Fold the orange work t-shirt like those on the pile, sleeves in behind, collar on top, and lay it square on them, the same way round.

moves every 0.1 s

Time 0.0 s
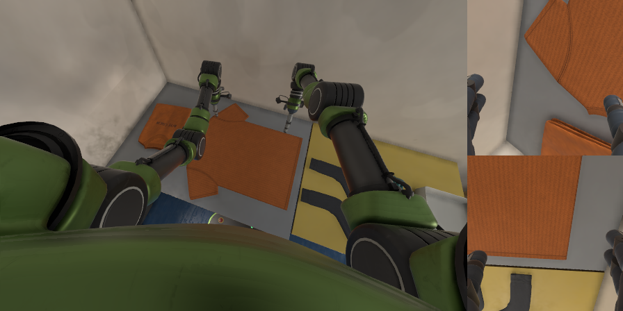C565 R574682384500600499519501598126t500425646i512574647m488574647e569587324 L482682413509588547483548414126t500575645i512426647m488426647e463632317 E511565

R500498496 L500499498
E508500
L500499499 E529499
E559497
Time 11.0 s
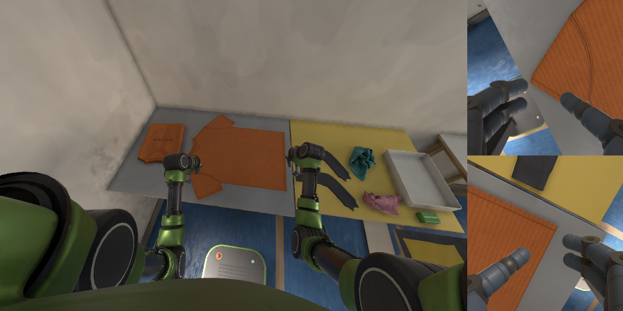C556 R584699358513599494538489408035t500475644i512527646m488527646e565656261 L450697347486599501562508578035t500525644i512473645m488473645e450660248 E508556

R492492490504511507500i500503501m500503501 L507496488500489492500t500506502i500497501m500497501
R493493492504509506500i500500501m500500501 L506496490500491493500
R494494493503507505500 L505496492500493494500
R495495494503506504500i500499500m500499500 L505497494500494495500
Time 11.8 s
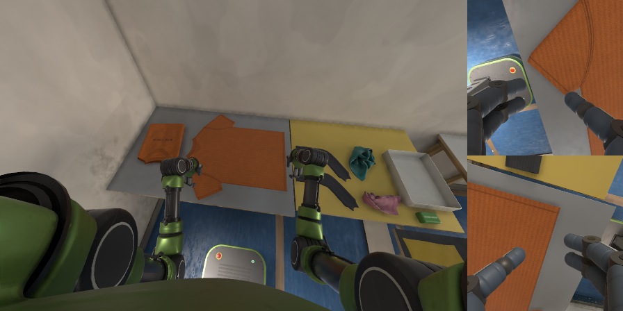C556 R579695354500600500521500402042t500469645i512529647m488529647e564658255 L454695342500600500546500589042t500530645i512471646m488471646e451660243 E508556

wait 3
R500499499
R500499498 L500499498
hold
R500499498
hold
hold
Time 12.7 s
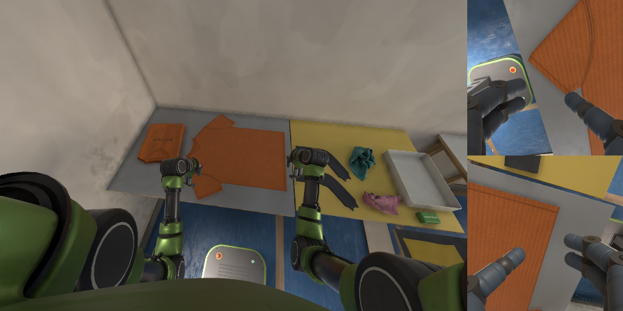C556 R579695354500600500521500402042t500469645i512529647m488529647e564658255 L454695342500600500546500589042t500530645i512471646m488471646e451660243 E508556

hold
R500503499e500504500 L500503499e500504500
R500510499e500510500 L500510499e500510500
R500518499e500518500 L500518499e500518500
R500525499e500523500 L500525499e500523500
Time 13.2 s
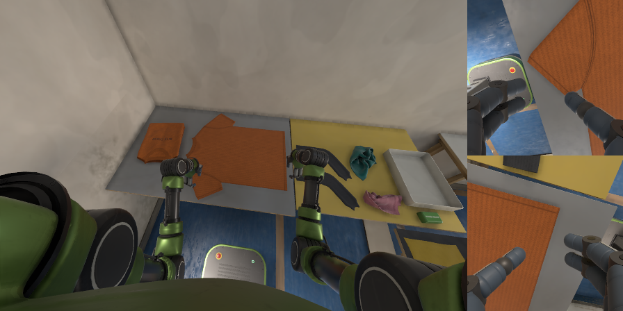C556 R579695354500600500521500402042t500469645i512529647m488529647e564659254 L454696342500600500546500589042t500530645i512471646m488471646e451661242 E508556

R500529499e500525500 L499529499e500525499
R499529499e500525499 L499529499e500525499
R499526499e500524500 L500526499e500524500
R500523499e500524500 L500524499e500524500
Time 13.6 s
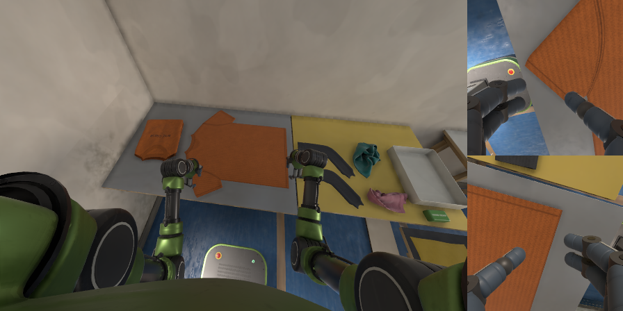C556 R579697354500600500521500402042t500469645i512529647m488529647e564659254 L454697342500600500546500589042t500530645i512471646m488471646e451661242 E508556

R500522499e500524501 L500523499e500524501
R500521499e500524501 L500522499e500524501
R500522499e500524501 L500522499e500524501
R500523500e500524501 L500522500e500524501
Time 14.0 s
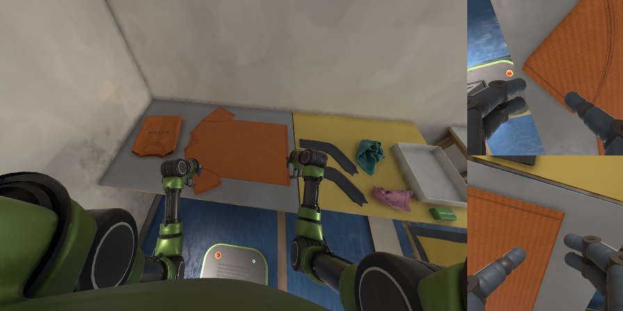C556 R579697354500600500521500402042t500469645i512529647m488529647e564658254 L454697342500600500546500589042t500530645i512471646m488471646e451660242 E508556

R500523499e500524501 L500523499e500524501
R500520499e500524501 L500521499e500524501
R500515499e500522502 L500515499e500523502
hold
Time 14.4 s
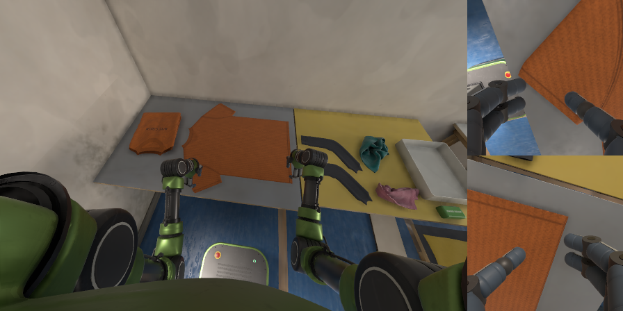C556 R579696354500600500521500402042t500469645i512529647m488529647e564658254 L454696342500600500546500589042t500530645i512471646m488471646e451660242 E508556

L500502499
hold
hold
hold
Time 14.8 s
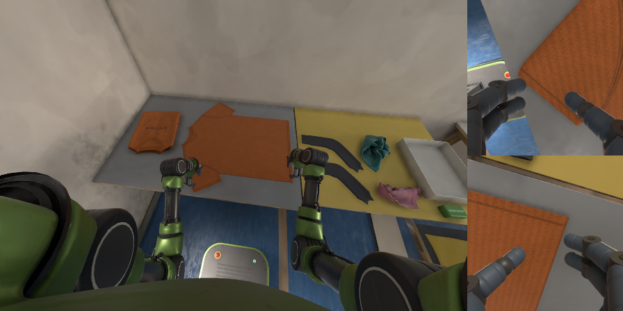C556 R579695354500600500521500402042t500469645i512529647m488529647e564658255 L454695342500600500546500589042t500530645i512471646m488471646e451660243 E508556

R499508501 L499507500
R499515502 L499514501
R498519503 L499519502
R498518503 L500518502
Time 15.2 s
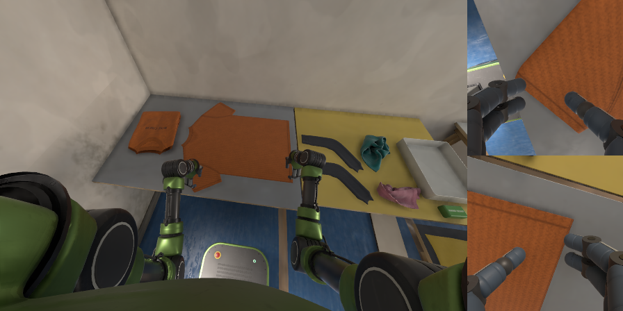C556 R579700355500600500521500402042t500469645i512529647m488529647e564658255 L454700343500600500546500589042t500530645i512471646m488471646e451660242 E508556

R498516503 L500517501
R499515503 L500515501
R499513503 L500513501
R499513502 L500512501
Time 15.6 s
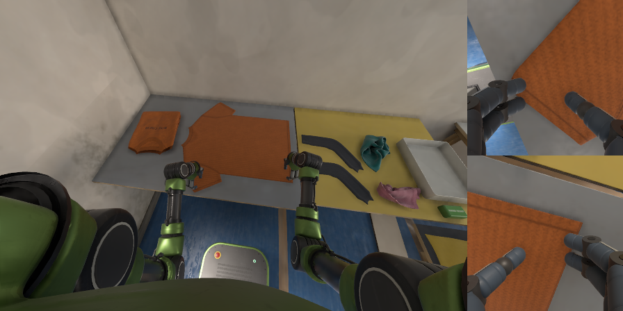C556 R579706357500600500521500402042t500469645i512529647m488529647e564658255 L454706343500600500546500589042t500530645i512471646m488471646e451660242 E508556

R499511501 L500511500501501500500
R499510500 L499510500
R500508500 L499508499
R500507499 L500506499
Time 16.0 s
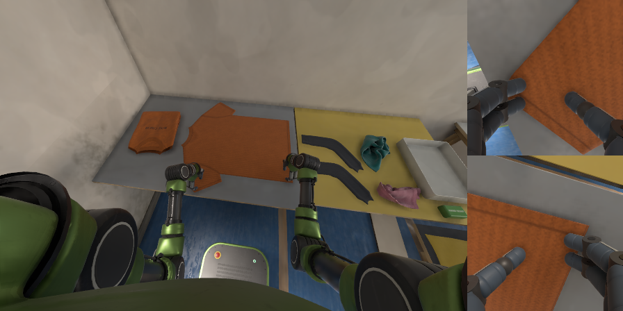C556 R578710357500600500521500402042t500469645i512529647m488529647e564658255 L454710344500600500547500588042t500530645i512471646m488471646e451660242 E508556

R500505499 L500505499
R500504499 L500505499
R500503499
hold
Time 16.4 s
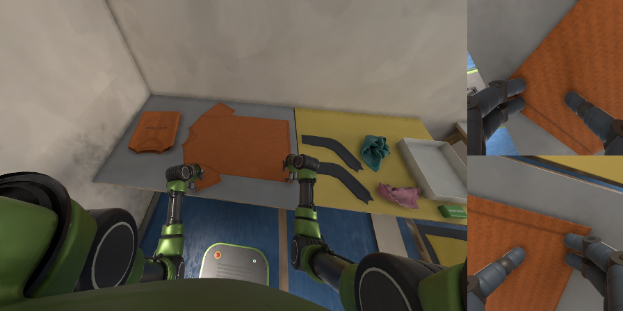C556 R578711357500600500521500402042t500469645i512529647m488529647e564658255 L454711344500600500547500588042t500530645i512471646m488471646e451660242 E508556

L500500500
hold
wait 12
R500501499 L500501499
R500502499 L500502499
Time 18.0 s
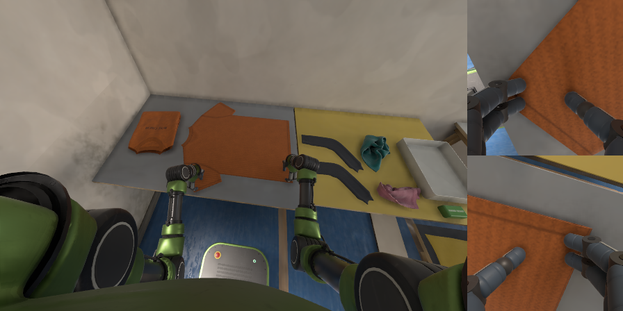C556 R578712357500600500521500402042t500469645i512529647m488529647e564658255 L454712344500600500547500588042t500530645i512471646m488471646e451660242 E508556

R500502499 L500502499
R500502499 L500502499
Ri500501500m500501500
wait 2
R500502500t500504500i500497500m500497500 L500502499499500500500t500495499i500503500m500503500
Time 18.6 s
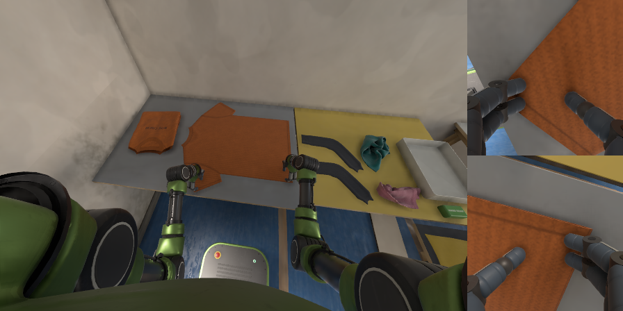C556 R579712357500600500521500402042t500470645i512529646m488529647e564658256 L454712344500600500547500588042t500530645i512471646m488471646e451660242 E508556

R500502500499500499500t500514497i500489498m500489498 L500502499498500501500t500485496i500511498m500510498
Rt500524491i500480494m500480494 Lt500475491i500519495m500519495
Rt500529487i500476491m500475491 Lt500471487i500524492m500524492
Rt500517493i500484495m500484495 Lt500483493i500516495m500516495
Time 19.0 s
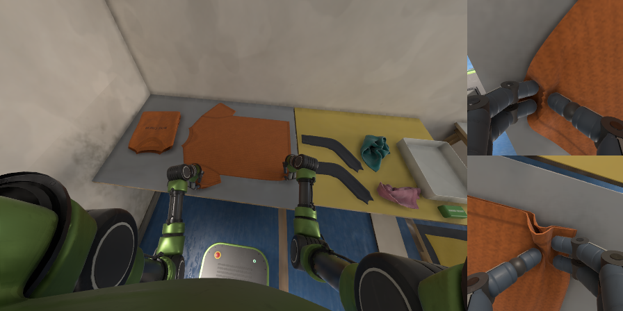C556 R579712357501600499521499402002t500492638i512511641m488511642e564657256 L454713344499600499547502588002t500507637i512488642m488488642e451660243 E508556

Rt500505500i500494500m500494500 Lt500495500i500506499m500507499
Rt500497503i500500502m500501502 Lt500505505i500497502m500498502
Rt500488506i500509504m500510504 L500499499t500515507i500489504m500490504
Rt500482507i500514504m500516504 Lt500521508i500484505m500485505
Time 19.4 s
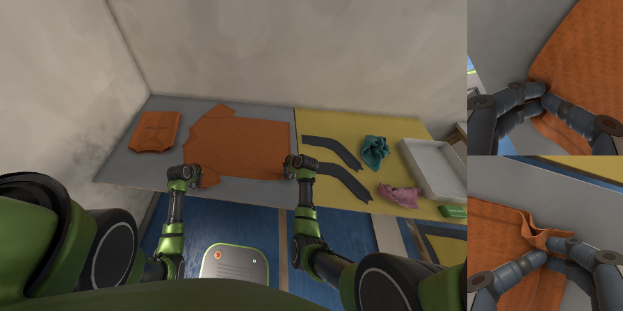C556 R579712357501600499521499402002t500491640i512510643m488510643e564657256 L454712344499600499547502588001t500508640i512490643m488489643e451660243 E508556

Rt500484506i500513504m500514504 Lt500517506m500487504
Rt500489503i500511502m500511503 Lt500511503i500491502m500491502
Rt500492502i500508502m500508502 Lt500508502i500495501m500493501
Rt500493502i500507501m500506501 Lt500508501m500494501
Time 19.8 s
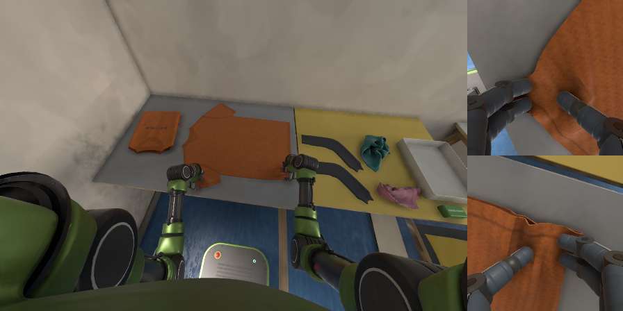C556 R579712358501600499521499402028t500478645i512523646m488523647e564657256 L454712344499600499547501588028t500522645i512477646m488477646e451660243 E508556

Rt500497501i500502500m500501500 Lt500503501m500498501
Rt500504499i500496499m500495499 Lt500495499i500504499m500504499
Rt500509497i500491498m500490498 Lt500487496i500510497m500510497
Rt500515495i500488497m500487496 Lt500481492i500516495m500515495
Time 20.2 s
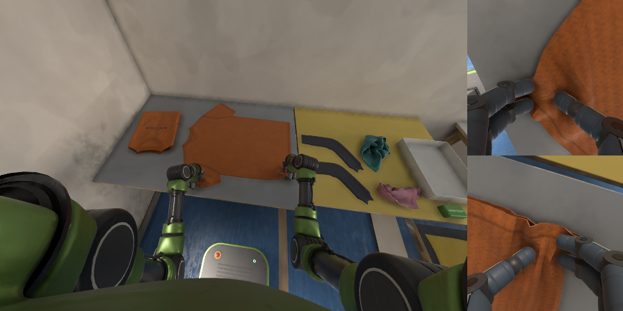C556 R579712358501600499521499402018t500483643i512518645m488518645e564657256 L454712344499600499547501588016t500515643i512482645m488483645e451660243 E508556

Rt500515495i500488497m500488496 Lt500482492i500515495m500515495
Ri500491498m500491498 Lt500491497i500508498m500509498
Rt500503500i500496500m500496500 Lt500500502i500502501m500502501
Rt500498502i500500501m500500501 Lt500504504i500498502m500499502
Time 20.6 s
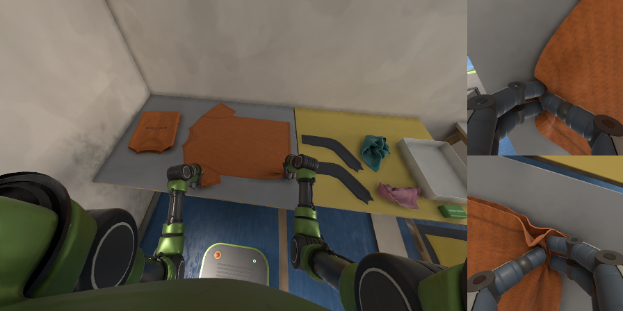C556 R579712357501600499521499402001t500492641i512510644m488510644e564657256 L454712344499600499547502588000t500505639i512491643m488491643e451660243 E508556

Rt500498502i500501501m500501501 Lt500504504i500498502m500498502
Rt500497502i500502501m500502501 Lt500505503i500497502m500497502
Rt500493503i500505502m500505502 Lt500506503i500496502m500496502
Rt500492504i500505503m500505503 Lt500507503i500496502m500495502
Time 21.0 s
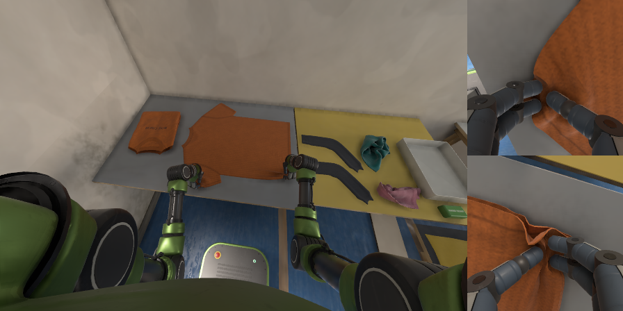C556 R579712357501600499521499402007t500488643i512513645m488513645e564657256 L454712344499600499547502588006t500511643i512488645m488489645e451660243 E508556

Rt500494503i500505502 Li500496502m500496502
Rt500506498i500496499m500495499 Lt500498500i500502500m500502500
Rt500516492i500487495m500486494 Lt500491496i500507497m500507497
Rt500520490i500484494m500484493 Lt500486494i500511496m500511496
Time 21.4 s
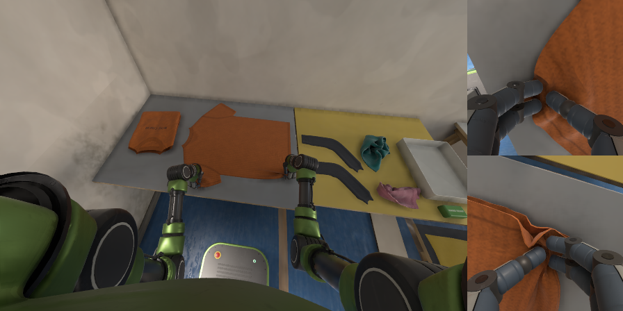C556 R579712357501600499521499402000t500492642i512509644m488509644e564657256 L454712344499600499547502588000t500507642i512491644m488491644e451660243 E508556

Rt500512495i500490496m500490496 Lt500491496i500507497m500507497
Rt500512494i500490496m500490496 Lt500495498i500505499m500505499
Rt500517491i500486494m500486494 Lt500494497i500506498m500506498
Rt500520488i500483492m500483492 Lt500491496i500508497m500509497
Rt500522486i500481491m500481491 Lt500485492i500513494m500514494
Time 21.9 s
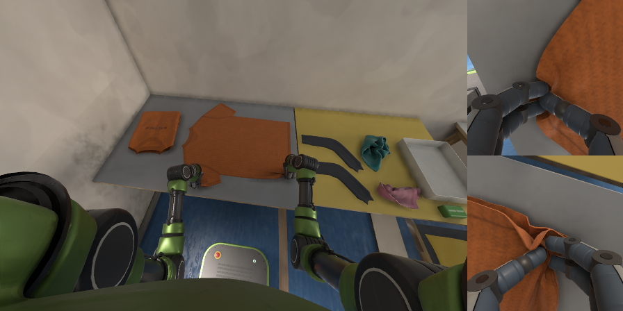C556 R579712357501600499521499402000t500493642i512509644m488509644e564657256 L454712344499600499547502588000t500503641i512495643m488494644e451660243 E508556

Rt500523486 Lt500483490i500514493m500516492
Lt500482489i500516492m500516492
Lt500482489i500516492m500516492
Li500516492
hold
Li500516491m500517491
Lt500482488
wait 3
L500496499
